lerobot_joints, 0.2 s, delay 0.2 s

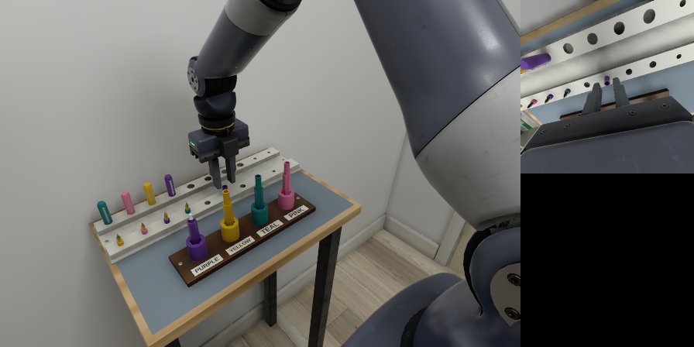R joints 1 52 77 0 50 0, 570 -10 40, 0 0 -100, -3 -100 0, 23. Torso joints 517. Base. Camera 81 258 434, 66 -49 -57, -61 -79 -3
{"j1.pos": 1.3, "j2.pos": 52.2, "j3.pos": 77.4, "j4.pos": 0.3, "j5.pos": 50.4, "j6.pos": 0.3, "grip.pos": 21, "t1.pos": 517.4, "forward.pos": 0.0, "left.pos": 0.0, "turn_left.pos": 0.0}

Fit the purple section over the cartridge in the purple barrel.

{"j1.pos": 1.2, "j2.pos": 52.9, "j3.pos": 77.6, "j4.pos": 0.2, "j5.pos": 49.4, "j6.pos": -1.4, "grip.pos": 21, "t1.pos": 517.4, "forward.pos": 0.1, "left.pos": 0.1, "turn_left.pos": 0.0}
